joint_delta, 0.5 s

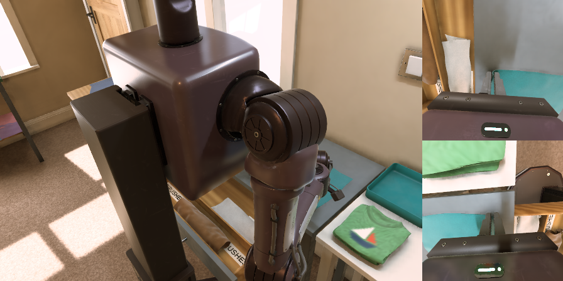R joints -12 7 -20 104 -15 -87 -54, 368 -107 825, 6 0 -100, -100 0 -6, 7. L joints -10 6 -7 102 -65 -85 -16, 357 144 825, 6 0 -100, 100 0 6, 6. Torso joints 849. Base. Camera -226 -477 1613, 45 67 -59, 79 -61 -10

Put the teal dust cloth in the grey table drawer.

R502480516547491447488539 L499382594539455400426540
